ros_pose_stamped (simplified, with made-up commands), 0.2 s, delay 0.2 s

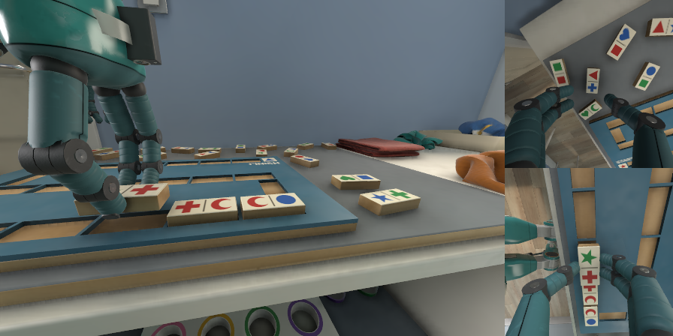R 309 139 63, 0 -1 -100, 97 26 0, 25, tips 0 -20 145, 12 22 146, -12 21 146. L 598 450 122, 0 2 -100, -24 -97 -1, 44, tips 0 31 145, 12 -30 146, -12 -30 146. Base. Head 6 17. Camera 180 9 126, 95 10 -30, 10 -99 0
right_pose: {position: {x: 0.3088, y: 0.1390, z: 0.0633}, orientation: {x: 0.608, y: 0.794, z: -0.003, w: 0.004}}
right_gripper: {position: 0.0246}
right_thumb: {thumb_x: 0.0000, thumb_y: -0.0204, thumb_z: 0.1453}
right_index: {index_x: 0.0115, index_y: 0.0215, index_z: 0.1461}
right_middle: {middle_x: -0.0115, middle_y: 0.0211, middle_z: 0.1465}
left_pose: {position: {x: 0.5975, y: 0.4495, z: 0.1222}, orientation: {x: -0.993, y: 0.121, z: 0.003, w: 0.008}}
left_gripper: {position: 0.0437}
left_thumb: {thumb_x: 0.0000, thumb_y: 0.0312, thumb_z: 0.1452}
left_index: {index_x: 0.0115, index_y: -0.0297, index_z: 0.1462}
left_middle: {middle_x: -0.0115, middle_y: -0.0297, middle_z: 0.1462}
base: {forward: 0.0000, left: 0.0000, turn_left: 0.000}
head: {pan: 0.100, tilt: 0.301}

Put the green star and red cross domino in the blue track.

right_pose: {position: {x: 0.3067, y: 0.1389, z: 0.0488}, orientation: {x: 0.605, y: 0.796, z: 0.000, w: 0.007}}
right_gripper: {position: 0.0101}
right_thumb: {thumb_x: 0.0000, thumb_y: -0.0099, thumb_z: 0.1422}
right_index: {index_x: 0.0115, index_y: 0.0135, index_z: 0.1438}
right_middle: {middle_x: -0.0115, middle_y: 0.0132, middle_z: 0.1442}
left_pose: {position: {x: 0.5974, y: 0.4495, z: 0.1222}, orientation: {x: -0.993, y: 0.121, z: 0.003, w: 0.007}}
left_gripper: {position: 0.0442}
left_thumb: {thumb_x: 0.0000, thumb_y: 0.0315, thumb_z: 0.1452}
left_index: {index_x: 0.0115, index_y: -0.0300, index_z: 0.1463}
left_middle: {middle_x: -0.0115, middle_y: -0.0300, middle_z: 0.1463}
head: {pan: 0.098, tilt: 0.301}
